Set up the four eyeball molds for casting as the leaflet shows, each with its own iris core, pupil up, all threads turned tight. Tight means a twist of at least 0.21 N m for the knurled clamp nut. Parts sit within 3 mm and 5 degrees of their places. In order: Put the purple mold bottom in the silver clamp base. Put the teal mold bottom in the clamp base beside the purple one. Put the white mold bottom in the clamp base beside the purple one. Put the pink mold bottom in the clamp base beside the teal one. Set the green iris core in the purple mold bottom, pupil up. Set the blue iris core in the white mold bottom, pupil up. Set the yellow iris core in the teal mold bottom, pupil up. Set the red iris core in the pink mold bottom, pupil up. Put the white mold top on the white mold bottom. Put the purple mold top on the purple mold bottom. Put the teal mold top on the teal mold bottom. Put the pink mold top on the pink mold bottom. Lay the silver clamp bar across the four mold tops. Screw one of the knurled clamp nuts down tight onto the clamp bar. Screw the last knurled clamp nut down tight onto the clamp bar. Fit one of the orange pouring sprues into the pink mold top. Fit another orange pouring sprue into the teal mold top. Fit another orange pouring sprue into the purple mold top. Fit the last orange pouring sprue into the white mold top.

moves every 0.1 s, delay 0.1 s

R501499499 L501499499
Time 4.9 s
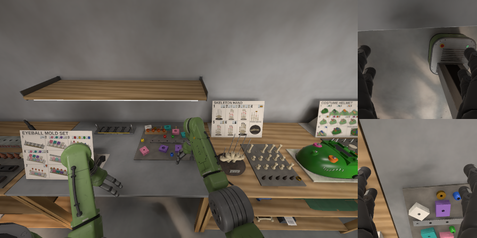C536 R521650355500600500400500507126t518426647i518574647m482574647r482426647e542603283 L416650316500600500600500494126t518574647i518426647m482426647r482574647e451615252

R506500496500501500500t500506500i500494500m500494500r500506500
R515501492500502500500t500512500i500489500m500489500r500511500
R527501487500503500500t500511500i500489500m500489500r500511500
R538501483500504500500t500509499i500489499m500489499r500510499
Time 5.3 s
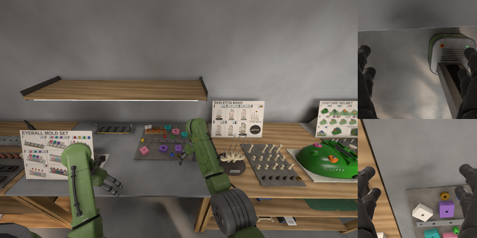C536 R525650353500600500400500508114t518435647i518565647m482565647r482435647e544604281 L417650315500600500600500494126t518574647i518426647m482426647r482574647e451615252

R546502479500505500500t500506500i500489500m500489500r500511500
R550503477500506500500t500505500i500489500m500489500r500511500
R551503476499507500500t500505500i500488500m500488500r500512500
R551503477499507500500t500507500i500489500m500489500r500511500e517511480
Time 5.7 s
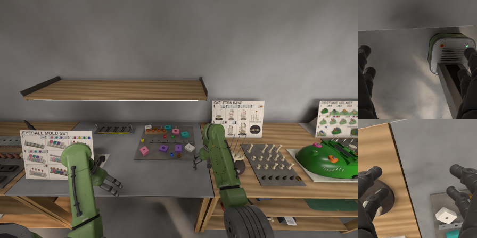C536 R547651344499600501402499517090t518444647i518551647m482551647r482449647e553608269 L416650316500600500600500494126t518574647i518426647m482426647r482574647e451615253

R552504477499507499500t500508500i500496500m500496500r500504500e516514482
R552505477499507499500t500508500i500495500m500495500r500505500e515514484
R551504477499507499500t500509500r500504500 L500499499
R551505477499507500500t500499500i500495500m500495500r500505500
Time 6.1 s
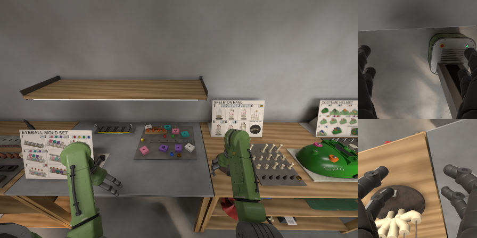C536 R568652335499600501404499527073t518454647i518543647m482543647r482456647e559612262 L417649316500600500600500493126t518574647i518426647m482426647r482574647e451614253

R552505477499508500500t500508500i500482498m500482498r500518498e512508488 Le500499500
R552505477500508499500t500502500i500499500m500499500r500501500
R552505477500508499500t500504500r500497500
R551505477499508499500
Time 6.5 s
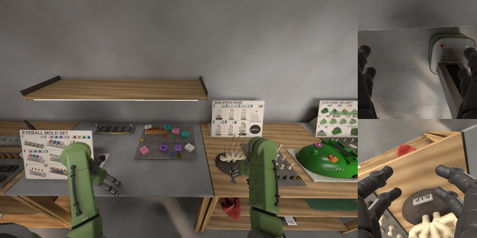C536 R587654328499600501407499536061t518458647i518535646m482535646r482465646e563615258 L416649316500600500600500494126t518574647i518426647m482426647r482574647e451614253

R550505475499508499500
R548505472500509499500
R546505468500509499500
R543505464500508499500
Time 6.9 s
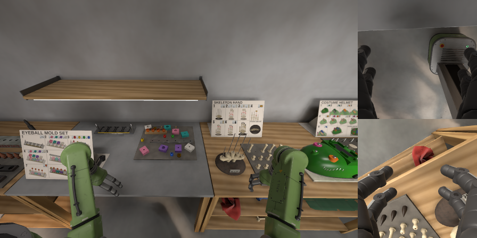C536 R607657317499600501412499548067t518458647i518541647m482541647r482459647e568616255 L416649316500600500600500494126t518574647i518426647m482426647r482574647e451614253

R539505461499508499500
R536505458499509499500
R534505456499509499500
R533506455499508500500
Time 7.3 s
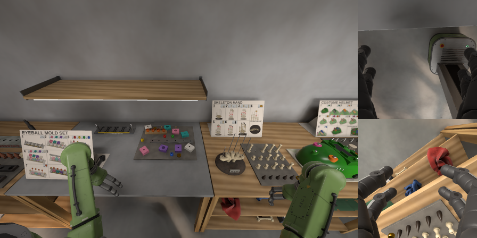C536 R623659301499600501419499558067t518458647i518541647m482541647r482459647e571617250 L416649316500600500600500494126t518574647i518426647m482426647r482574647e451614253

R531505454500508500500
R528504452500509499500
R522504449499510499500e498499487
R515504447499509499500e495501487
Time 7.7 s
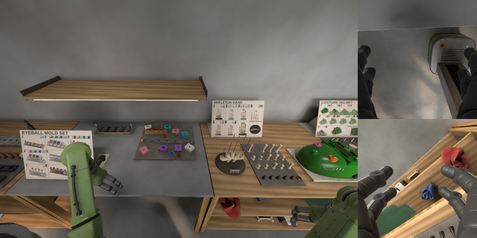C536 R637662279499600501428499569067t518458647i518541647m482541647r482459647e572618243 L416650316500600500600500494126t518574647i518426647m482426647r482574647e450615253

R507503446499509500500e491504486
R499502444499509500500e486505486
R494501445499510500500
R491502444499510500500
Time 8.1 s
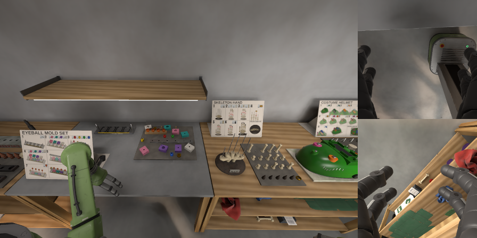C536 R638663257500600501438499578067t518458647i518541647m482541647r482459647e567620237 L416649316500600500600500494126t518574647i518426647m482426647r482574647e450614253

R489502445499509500500e483505492
R489501445499509500500
R490501447499508500500
R491501451499508500500
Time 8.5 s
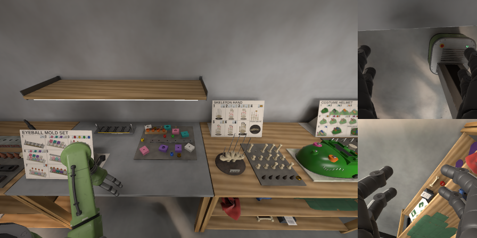C536 R634663234500600501448499585067t518458647i518541647m482541647r482459647e560621234 L417649316500600500600500493126t518574647i518426647m482426647r482574647e451614253

R492502461499507500500
R494501472499505501500
R497500483
R499500493499501500500
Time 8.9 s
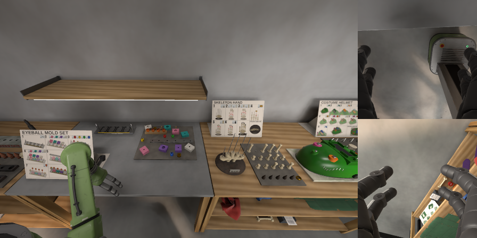C536 R632664222500600501455499589067t518458647i518541647m482541647r482459647e559621234 L416649316500600500600500494126t518574647i518426647m482426647r482574647e451614253

R500500498
hold
hold
B502501502
B507505509
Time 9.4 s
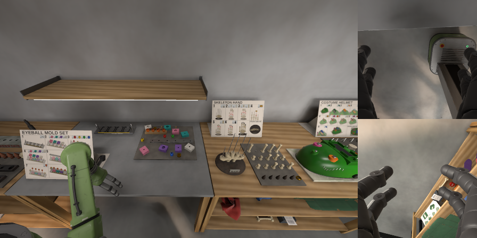C536 R632664221500600500455500589067t518458647i518541647m482541647r482459647e559621234 L416649316500600500600500494126t518574647i518426647m482426647r482574647e450614253

B515510518
B523515527
B531520535
B537526544
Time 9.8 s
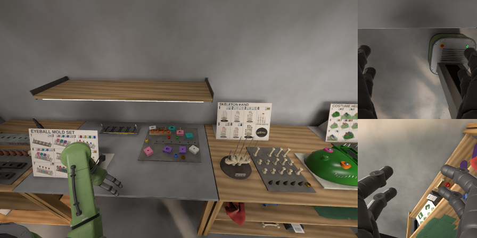C536 R631664222500600501455499589067t518458647i518541647m482541647r482459647e558621236 L416649317500600500600500494126t518574647i518426647m482426647r482574647e449615255

B543530551
B548534557
B552537562
B554539566
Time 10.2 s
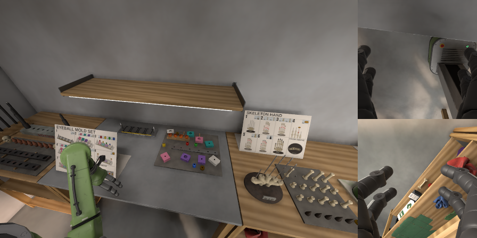C536 R631664221500600500455500589067t518458647i518541647m482541647r482459647e558621234 L416649316500600500600500494126t518574647i518426647m482426647r482574647e450614254

B557542570
B559543572
B559543572
B558543572
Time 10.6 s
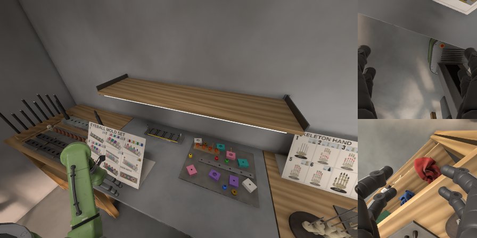C536 R631664221500600500455500589067t518458647i518541647m482541647r482459647e558621234 L416649316500600500600500494126t518574647i518426647m482426647r482574647e450614253

B557541569
B554539566
B551537562
B547533556
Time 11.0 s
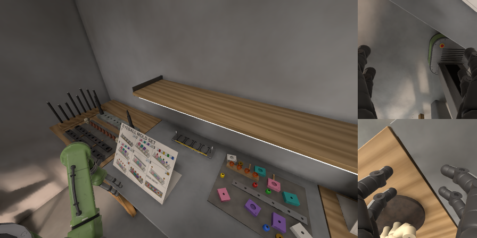C536 R632664221500600500455500589067t518458647i518541647m482541647r482459647e559621233 L416649316500600500600500494126t518574647i518426647m482426647r482574647e451614252

B542529550
B536525543
B530520535
B522515526
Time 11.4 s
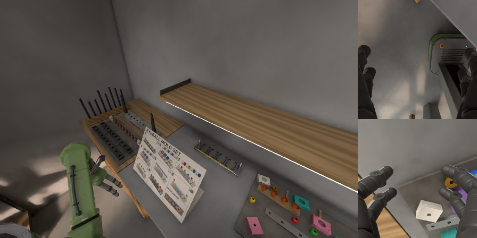C536 R632663220500600500455500589067t518458647i518541647m482541647r482459647e558621235 L417649315500600500600500494126t518574647i518426647m482426647r482574647e450614253

B514510518
B507505509
hold
hold
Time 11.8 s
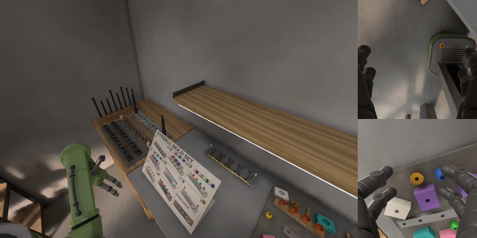C536 R632663220500600500455500589067t518458647i518541647m482541647r482459647e560621233 L417650315500600500600500494126t518574647i518426647m482426647r482574647e452614252

hold
hold
hold
hold
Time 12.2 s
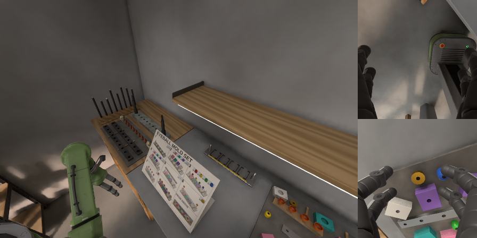C536 R632664221500600500455500589067t518458647i518541647m482541647r482459647e558621234 L416649316500600500600500494126t518574647i518426647m482426647r482574647e450614253

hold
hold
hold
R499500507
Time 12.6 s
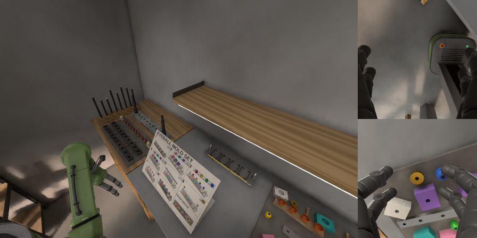C536 R632664221500600500455500589067t518458647i518541647m482541647r482459647e559621234 L416649316500600500600500494126t518574647i518426647m482426647r482574647e451614253

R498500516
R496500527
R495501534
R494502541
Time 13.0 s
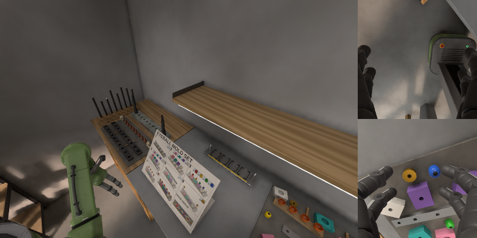C536 R631664229500600500455500589067t518458647i518541647m482541647r482459647e556622235 L416649316500600500600500494126t518574647i518426647m482426647r482574647e451614253

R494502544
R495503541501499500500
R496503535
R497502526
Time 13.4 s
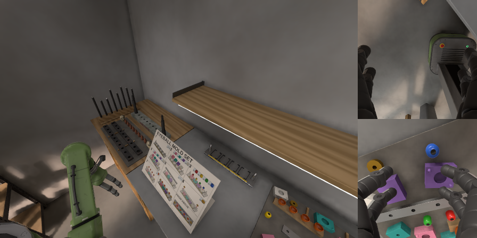C536 R629665245500600499455501589067t518458647i518541647m482541647r482459647e556624234 L416649316500600500600500494126t518574647i518426647m482426647r482574647e451614253

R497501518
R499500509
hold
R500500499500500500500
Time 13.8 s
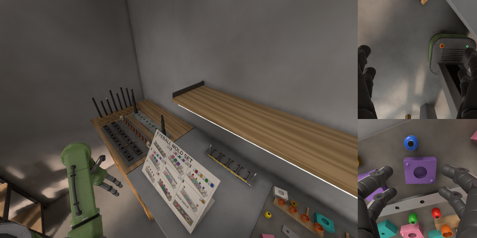C536 R628665253500600500454500589067t518458647i518541647m482541647r482459647e556625235 L416649316500600500600500494126t518574647i518426647m482426647r482574647e451614253

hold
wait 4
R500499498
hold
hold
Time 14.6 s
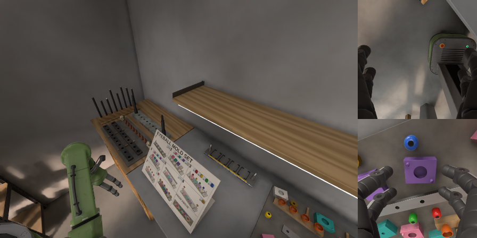C536 R628665253500600500454500589067t518458647i518541647m482541647r482459647e556625235 L416649316500600500600500494126t518574647i518426647m482426647r482574647e451614253

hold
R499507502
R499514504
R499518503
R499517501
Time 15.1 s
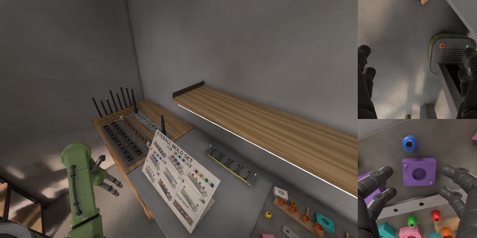C536 R627668254500600500454500589067t518458647i518541647m482541647r482459647e556627235 L416649316500600500600500494126t518574647i518426647m482426647r482574647e451614253

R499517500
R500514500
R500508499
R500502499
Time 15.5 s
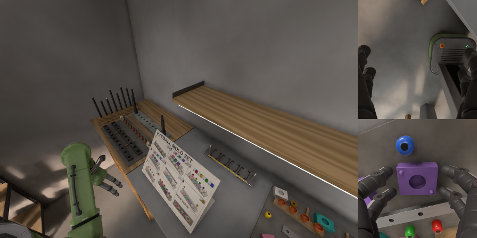C536 R627676254500600500454500589067t518458647i518541647m482541647r482459647e555631234 L416649316500600500600500494126t518574647i518426647m482426647r482574647e451614253

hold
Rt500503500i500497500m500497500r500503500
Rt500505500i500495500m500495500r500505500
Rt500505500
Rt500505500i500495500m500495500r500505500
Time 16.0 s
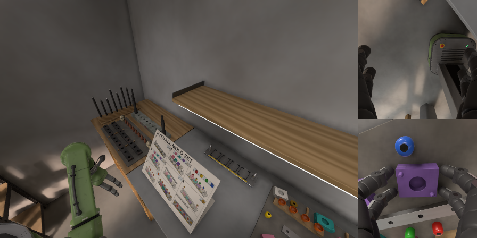C536 R627676254500600500454500589062t518461647i518539647m482539647r482461647e555631234 L416649316500600500600500494126t518574647i518426647m482426647r482574647e451614253

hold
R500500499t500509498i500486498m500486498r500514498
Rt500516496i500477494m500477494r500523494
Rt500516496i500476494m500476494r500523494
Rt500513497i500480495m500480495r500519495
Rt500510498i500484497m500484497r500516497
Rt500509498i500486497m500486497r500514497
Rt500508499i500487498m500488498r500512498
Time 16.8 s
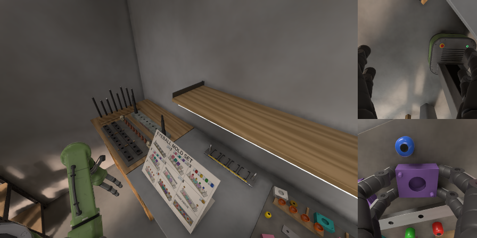C536 R627676254500600500454500589053t518465647i518534646m482534646r482465646e555631234 L416649316500600500600500494126t518574647i518426647m482426647r482574647e451614253

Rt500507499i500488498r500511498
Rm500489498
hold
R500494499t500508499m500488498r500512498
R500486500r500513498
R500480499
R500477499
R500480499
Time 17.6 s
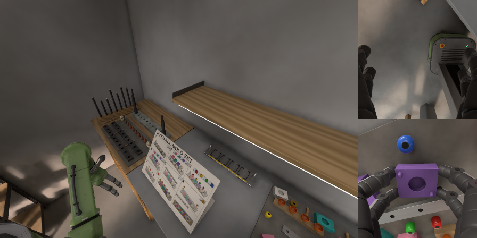C536 R627671254500600500454500589053t518465647i518534646m482534646r482465646e555629234 L416649316500600500600500494126t518574647i518426647m482426647r482574647e451614253

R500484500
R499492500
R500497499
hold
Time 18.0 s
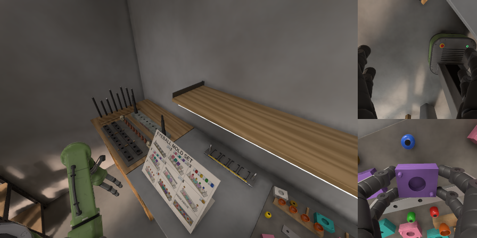C536 R627665254500600500454500589053t518465647i518534646m482534646r482465646e556625235 L416649316500600500600500494126t518574647i518426647m482426647r482574647e451614253

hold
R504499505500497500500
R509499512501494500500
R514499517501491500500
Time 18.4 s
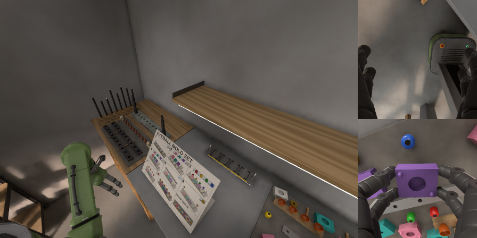C536 R628665256500600500452500588053t518465647i518534646m482534646r482465646e559625235 L416649316500600500600500494126t518574647i518426647m482426647r482574647e451614253

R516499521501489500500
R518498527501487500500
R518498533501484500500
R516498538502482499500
